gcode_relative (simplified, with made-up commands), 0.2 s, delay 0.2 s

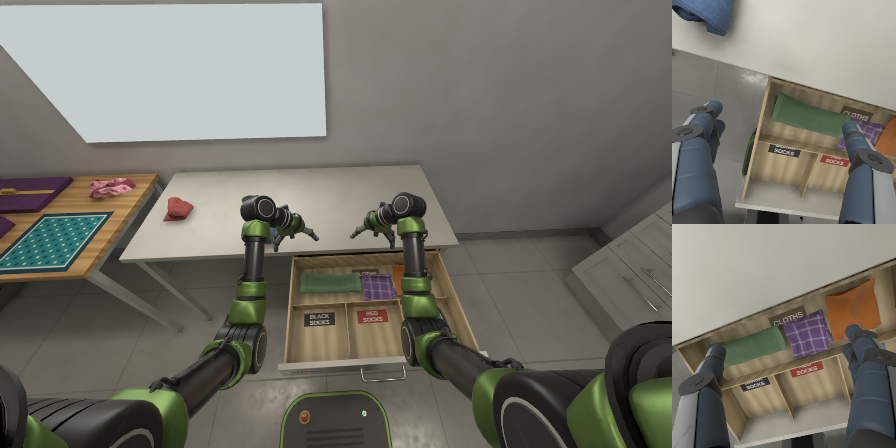R 624 -165 926, 16 0 -99, -26 -96 -4, 126, tips 0 -75 146, 12 74 147, -12 74 146. L 625 117 928, 16 -1 -99, 18 -98 4, 126, tips 0 75 145, 12 -74 146, -12 -74 146. Base. Head -3 49. Camera 113 -4 1606, 66 -3 -75, -5 -100 0

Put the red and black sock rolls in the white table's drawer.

T1 G91 G1 X21.2 Y-13.1 Z5.2 A-0.6 B-0.8 C3.6 S126.1
T2 G91 G1 X16.6 Y6.1 Z5.4 A0.5 B-1.1 C-4.0 S126.1
